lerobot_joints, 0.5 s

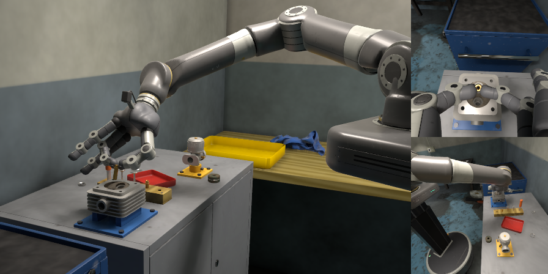R joints 23 75 66 87 -34 58 -10, 568 371 133, -30 69 -66, 92 38 -1, 5, tips 0 -17 158, 30 101 174, 0 11 160, -30 101 174. Torso joints 886. Camera -292 917 436, 70 -68 -22, -69 -72 2
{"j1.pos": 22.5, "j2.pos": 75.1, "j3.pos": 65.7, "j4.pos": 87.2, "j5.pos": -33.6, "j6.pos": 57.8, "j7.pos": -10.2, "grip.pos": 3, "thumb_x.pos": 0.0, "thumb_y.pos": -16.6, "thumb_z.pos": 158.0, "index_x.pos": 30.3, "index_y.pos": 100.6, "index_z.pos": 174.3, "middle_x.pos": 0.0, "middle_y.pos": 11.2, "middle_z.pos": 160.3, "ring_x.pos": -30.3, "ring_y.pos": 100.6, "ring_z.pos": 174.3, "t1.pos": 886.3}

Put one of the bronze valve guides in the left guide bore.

{"j1.pos": 22.4, "j2.pos": 75.8, "j3.pos": 65.7, "j4.pos": 86.9, "j5.pos": -33.6, "j6.pos": 57.8, "j7.pos": -11.0, "grip.pos": 0, "thumb_x.pos": 0.0, "thumb_y.pos": -11.7, "thumb_z.pos": 155.7, "index_x.pos": 30.3, "index_y.pos": 100.4, "index_z.pos": 174.4, "middle_x.pos": 0.0, "middle_y.pos": 3.4, "middle_z.pos": 156.1, "ring_x.pos": -30.3, "ring_y.pos": 100.4, "ring_z.pos": 174.4, "t1.pos": 886.3}
